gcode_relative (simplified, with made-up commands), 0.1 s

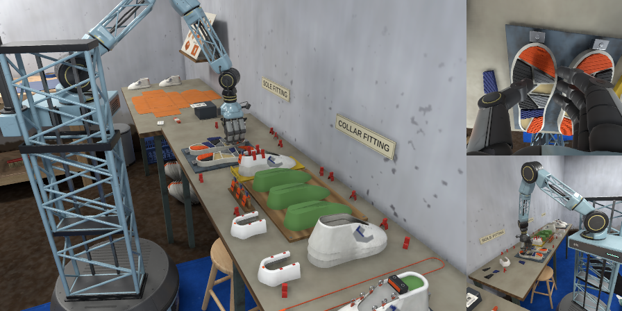R 196 -600 63, 0 0 -100, -92 -39 0, 45, tips 0 -34 176, 30 31 178, 0 35 178, -30 30 177. Base. Camera -1347 -595 717, 90 -1 -44, -2 -100 -3

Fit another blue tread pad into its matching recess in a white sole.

G91 G1 X0.0 Y0.0 Z0.0 A0.0 B0.0 C0.0 S48.0
M100 (thumb) 0.0 -0.9 0.1
M100 (ring) 0.0 1.7 1.0
